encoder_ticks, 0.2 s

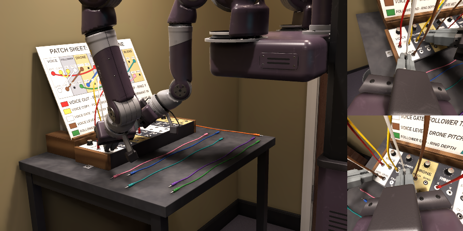R joints -34 66 32 80 1 -52 0, 491 99 71, 67 43 -60, 54 -84 0, 6. L joints 23 64 35 96 -45 -62 -14, 448 203 68, 68 -39 -62, -49 -87 1, 6. Torso joints 845. Base. Camera -342 953 409, 58 -78 -24, -80 -59 -3
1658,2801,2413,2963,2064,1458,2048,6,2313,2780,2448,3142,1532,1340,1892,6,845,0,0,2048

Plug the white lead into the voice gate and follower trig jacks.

1664,2801,2414,2963,2058,1455,2049,0,2311,2780,2447,3141,1534,1341,1892,0,845,0,0,2048
